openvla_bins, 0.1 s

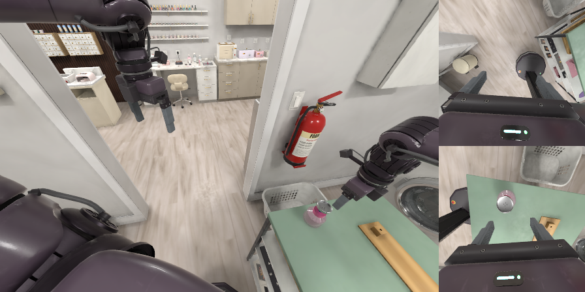R 433 185 500, 0 75 66, 91 -28 31, 80. L -183 -68 412, 0 75 66, 88 31 -35, 110. Base. Camera 1533, 0 -75 -66

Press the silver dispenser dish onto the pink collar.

129 128 127 128 128 128 184 128 128 128 128 128 128 255 128 128 128
